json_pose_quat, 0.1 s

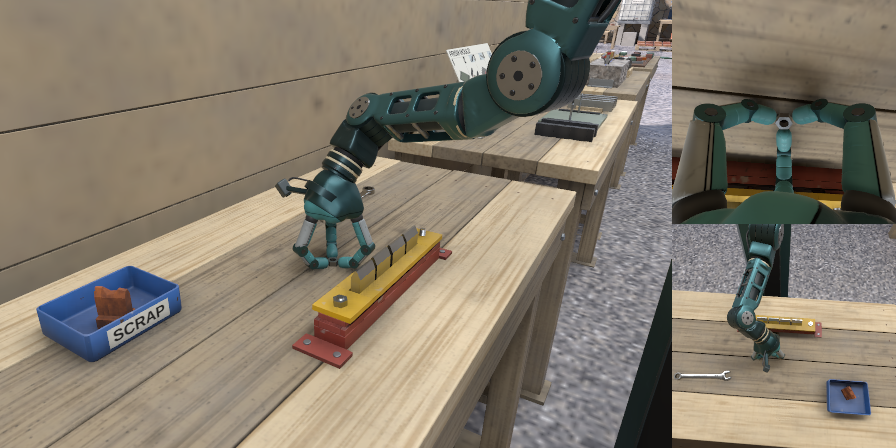R 410 -162 -2, 0 0 -100, -74 -67 0, 21, tips 0 -19 136, 17 10 136, -16 9 136. Base. Camera 301 563 389, 13 -91 -40, -99 -15 1
{"arm": {"position": [0.410, -0.162, -0.002], "rotation": [0.002, -0.915, 0.404, 0.000], "gripper": 0.021, "thumb": [0.000, -0.019, 0.136], "index": [0.017, 0.010, 0.136], "middle": [-0.016, 0.009, 0.136]}, "base": [0.000, 0.000, 0.000]}

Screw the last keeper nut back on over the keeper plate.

{"arm": {"gripper": 0.015, "thumb": [0.000, -0.016, 0.136], "index": [0.013, 0.008, 0.136], "middle": [-0.013, 0.007, 0.136]}}
